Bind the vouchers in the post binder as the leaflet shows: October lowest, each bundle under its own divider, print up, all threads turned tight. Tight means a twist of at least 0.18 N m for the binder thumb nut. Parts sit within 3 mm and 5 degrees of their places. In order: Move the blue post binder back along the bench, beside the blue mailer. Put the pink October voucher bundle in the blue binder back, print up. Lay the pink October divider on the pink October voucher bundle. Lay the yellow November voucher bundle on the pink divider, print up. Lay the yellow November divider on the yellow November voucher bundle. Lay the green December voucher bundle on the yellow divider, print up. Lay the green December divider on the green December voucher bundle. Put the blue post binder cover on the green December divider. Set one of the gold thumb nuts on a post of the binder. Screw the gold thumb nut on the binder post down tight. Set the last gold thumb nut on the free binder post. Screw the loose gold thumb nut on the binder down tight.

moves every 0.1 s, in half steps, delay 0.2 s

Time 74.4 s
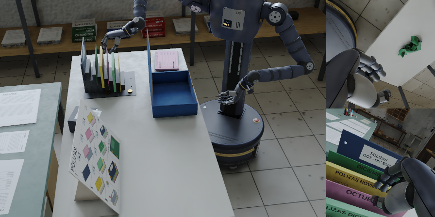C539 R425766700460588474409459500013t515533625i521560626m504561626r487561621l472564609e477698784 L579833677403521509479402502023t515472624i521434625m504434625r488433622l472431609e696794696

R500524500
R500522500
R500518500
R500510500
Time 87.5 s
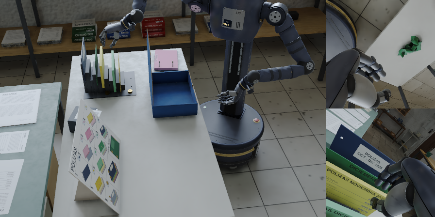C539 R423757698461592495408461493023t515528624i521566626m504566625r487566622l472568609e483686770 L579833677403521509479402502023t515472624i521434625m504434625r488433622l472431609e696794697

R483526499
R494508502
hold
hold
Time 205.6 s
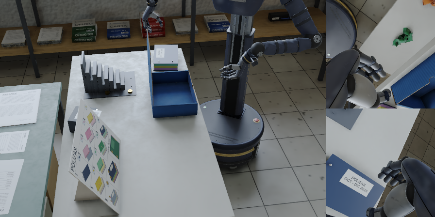C539 R489762761550587499413550502061t515509625i521585625m504585625r487585622l472587609e491646813 L579789677403521509479402502023t515472624i521434625m504434625r488433622l472431609e696751696

hold
hold
hold
hold
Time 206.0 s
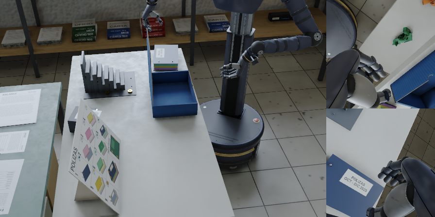C539 R489761761550587499413550502061t515509625i521585625m504585625r487585622l472587609e490644812 L579788677403521509479402502023t515472624i521434625m504434625r488433622l472431609e696749696

Rt500498500i501502500r500499500
Rt500493500i501508501m501505500r500490499l501496501 L500500500
Rt500485500i502514501m502513501r501468484l504474497
Rt500482499i502514500m502518500r502457460l507454478
Rt500486498i502512498m502516500r502470452l505459457
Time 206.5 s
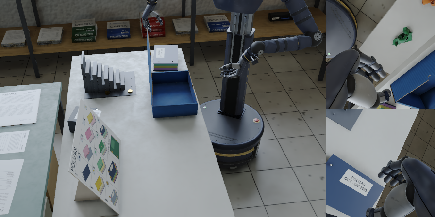C539 R489761761550587499413550502065t515507625i521588626m504586625r487582622l473586609e490644812 L579788677403521509479402502023t515472624i521434625m504434625r488433622l472431609e696749696

Rm501510499r502487465l502481458
Rr501498486l500498473
Rr500500497l500500492
Rt500506502i500498501m500498500r500501496l501500496
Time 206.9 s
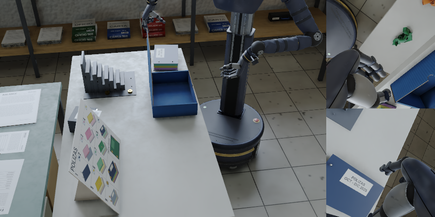C539 R489761761550587499413550502096t515489623i524603625m506605626r490540573l479538571e490644812 L579788677403521509479402502023t515472624i521434625m504434625r488433622l472431609e696749696

R489506485498492501500t500515501i500489500m500489500
R474512462496484501500t500515501i500489500m500488500
R461520441495476504500t500510500i500490500m500488500
R450524425493470504500t500509500i500489500m500488500
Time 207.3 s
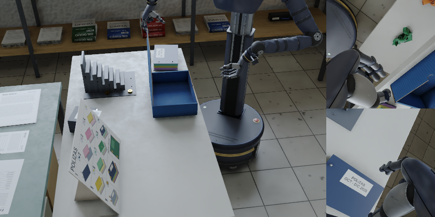C539 R488761760550587499413550500092t515494625i524600626m506603625r490540567l479539560e489645812 L579788677403521509479402502023t515472624i521434625m504434625r488433622l472431609e696749696

R446528418493466504500t500512500i500488500m500488500
R446528414491466505500t500512500i500490500m500488500
R448528413491466505500t500510500i500489500m500488500
R448528413491464505500t500502500i500495500m500495500
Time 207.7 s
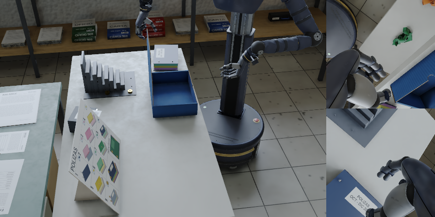C539 R478766745547588506415548479061t515509625i524584626m506586625r490540567l479539560e481660810 L579788677403521509479402502023t515472624i521434625m504434625r488433622l472431609e696749696

R448528413489466504500t500502500i500495500m500495500
R450526411489466504500t500503500m500497500
R450526411487466506500t500504499i500497499m500497499r500500499l500500499
R453526408487466506500t500502500i500499500m500498500
